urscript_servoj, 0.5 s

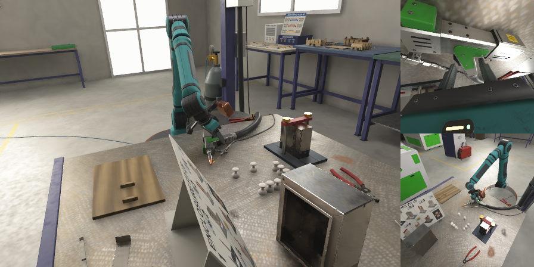R joints 6 10 116 32 71 -128, 647 48 38, -15 53 -84, -96 -27 0, 51. Camera 1716 -324 562, -88 24 -40, 28 96 -5
servoj([0.1119, 0.1814, 2.0235, 0.5659, 1.2313, -2.2262])
rq_move(136)

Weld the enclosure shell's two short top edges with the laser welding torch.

servoj([0.0987, 0.1887, 2.0425, 0.5764, 1.2028, -2.2321])
